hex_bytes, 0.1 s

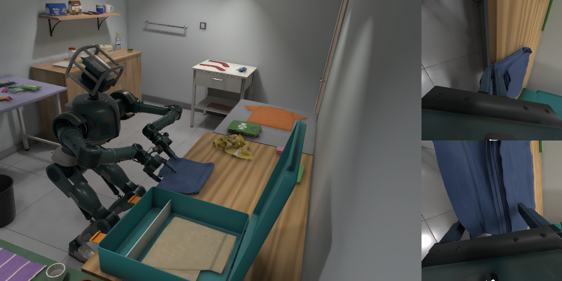R -140 877 1314, 80 59 -8, 57 -80 -22, 110. L -123 859 1472, 73 61 -30, 47 -77 -43, 6. Base. Camera 1646, 4 45 89, 100 -9 0

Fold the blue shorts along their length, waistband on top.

7FF812815800800800000800800800800800800F5A800800800
